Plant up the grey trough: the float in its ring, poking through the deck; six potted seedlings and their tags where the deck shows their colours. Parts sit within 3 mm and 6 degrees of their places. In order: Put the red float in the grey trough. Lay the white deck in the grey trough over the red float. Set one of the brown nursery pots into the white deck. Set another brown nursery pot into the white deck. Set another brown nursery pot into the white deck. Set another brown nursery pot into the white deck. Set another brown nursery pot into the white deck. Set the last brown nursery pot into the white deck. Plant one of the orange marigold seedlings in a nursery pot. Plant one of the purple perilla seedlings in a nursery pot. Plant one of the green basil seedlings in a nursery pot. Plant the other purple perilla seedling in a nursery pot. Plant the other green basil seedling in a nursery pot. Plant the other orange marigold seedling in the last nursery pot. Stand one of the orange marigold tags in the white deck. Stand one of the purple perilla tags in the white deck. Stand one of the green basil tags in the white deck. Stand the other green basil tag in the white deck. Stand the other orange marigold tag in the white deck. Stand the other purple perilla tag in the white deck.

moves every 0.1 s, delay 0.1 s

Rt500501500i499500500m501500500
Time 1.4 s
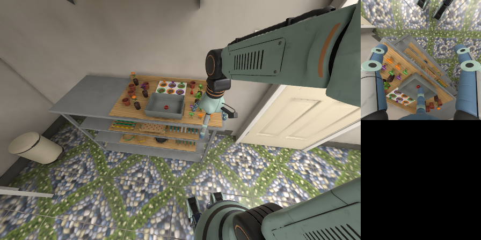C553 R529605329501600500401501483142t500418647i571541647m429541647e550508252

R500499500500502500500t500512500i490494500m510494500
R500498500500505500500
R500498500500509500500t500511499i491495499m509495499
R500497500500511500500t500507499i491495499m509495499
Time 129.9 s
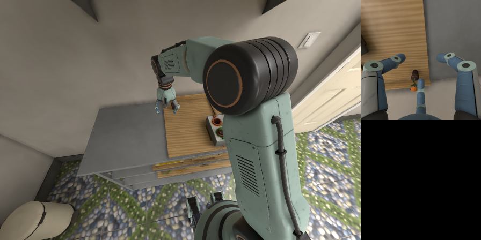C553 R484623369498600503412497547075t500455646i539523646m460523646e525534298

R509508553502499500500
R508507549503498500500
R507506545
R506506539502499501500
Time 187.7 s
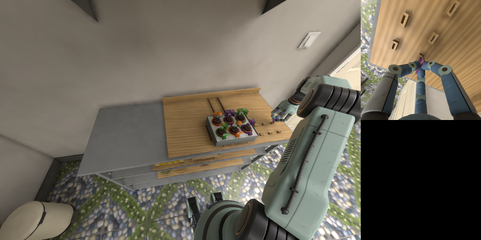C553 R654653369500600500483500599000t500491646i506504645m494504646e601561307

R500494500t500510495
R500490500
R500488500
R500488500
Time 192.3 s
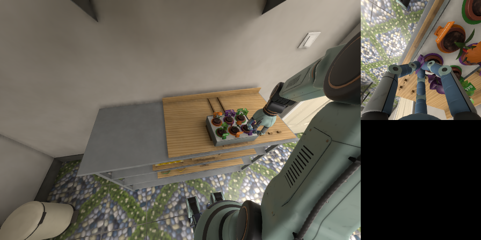C553 R600639339501600500482500598003t500490647i507505646m493505646e566520283

R500491498t500491500i508504500m491504500
R501484496t500490500i508504501
R501475493t500494500m493503501
R502468492i504501500
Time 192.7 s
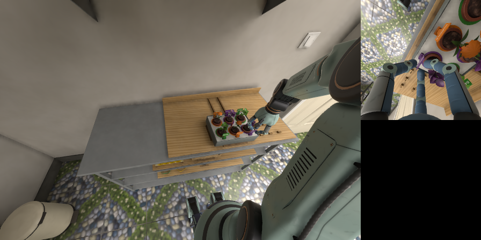C553 R600632337501600500482500598020t500480646i515509646m485509646e564517278

R502466491m498501500
R501470492i501500500
R501481495
hold
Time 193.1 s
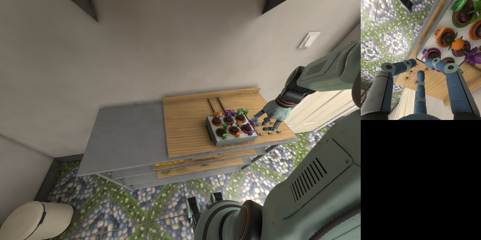C553 R601620334502600500482500598023t500480646i517509646m483509646e560513271

hold
hold
R501497496500495500500t500494500i506504500m494504500
R502494492500490500500t500482500i516510500m484509500
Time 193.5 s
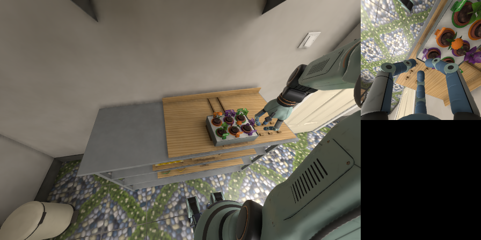C553 R601619333501600500480500598025t500479646i517510646m482510646e560513270

R503491489500487500500t500473500i526515500m474515500
R504490487499485501500t500466500i532518500m468518500
R504489485499484501500t500461500i534520500m466520500
R505489484500483500500t500465500i529517500m472517500
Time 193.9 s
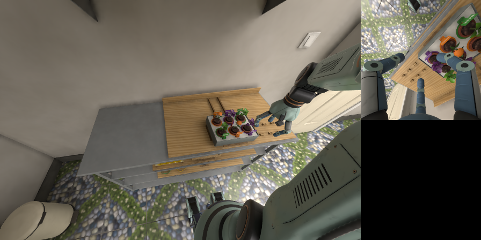C553 R603615328501600500458500591101t500441647i550529648m450529648e558512265

R504488484500482500500t500479500i520512499m480512499
R504488484500482500500i511506499m489506499
R505488485500482500500t500496499
R505489485499483500500
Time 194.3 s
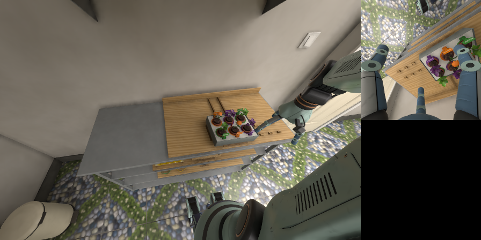C553 R604610321500600500435500576142t500419647i571541647m429541647e555510260

R505489485499484500500t500498499
R504490486500485500500
R503491489500487500500t500501500
R503493491499489500500
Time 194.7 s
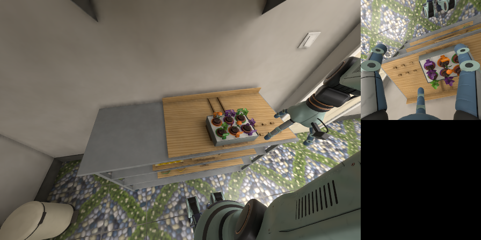C553 R606605315500600500420500560142t500418646i571541647m429541647e553509256

R503494492499491500500
R502495494500493500500
hold
R500500499500499500500
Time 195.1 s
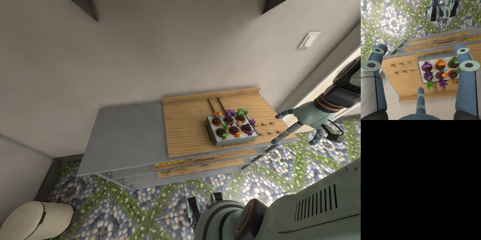C553 R607603312500600500414500551142t500418646i571541647m429541647e551509254

hold
hold
hold
hold
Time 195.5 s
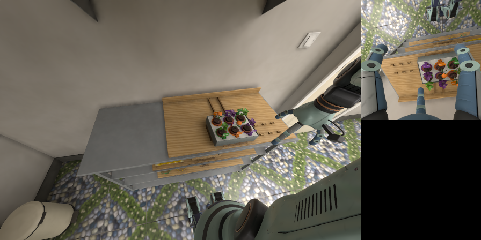C553 R607603312500600500414500551142t500418646i571541647m429541647e551509254

hold
hold
hold
hold
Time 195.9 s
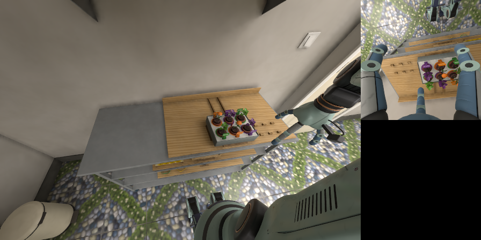C553 R607603312500600500414500551142t500418646i571541647m429541647e551509254

done
